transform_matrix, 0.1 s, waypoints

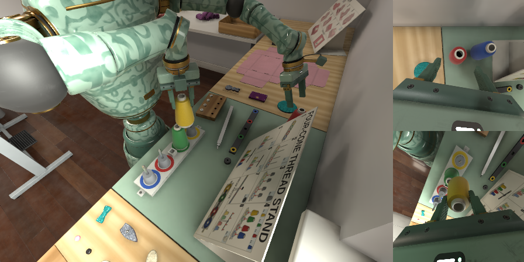R 370 -44 245, 0 -1 -100, 71 70 -1, 47. L 665 289 148, 42 -12 -90, -26 -96 0, 80. Base. Camera 668 -369 604, -41 52 -75, 83 56 -6
right matrix: -0.702 0.712 -0.001 0.370 0.712 0.702 -0.008 -0.044 -0.005 -0.006 -1.000 0.245; gripper: 0.047
left matrix: 0.866 -0.263 0.424 0.665 -0.236 -0.965 -0.117 0.289 0.440 0.002 -0.898 0.148; gripper: 0.080
base: 0.000 0.000 0.000

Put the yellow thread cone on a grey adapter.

right matrix: -0.708 0.706 0.002 0.342 0.706 0.708 0.006 0.014 0.003 0.006 -1.000 0.235; gripper: 0.038
left matrix: 0.866 -0.269 0.422 0.672 -0.241 -0.963 -0.120 0.288 0.439 0.002 -0.898 0.138
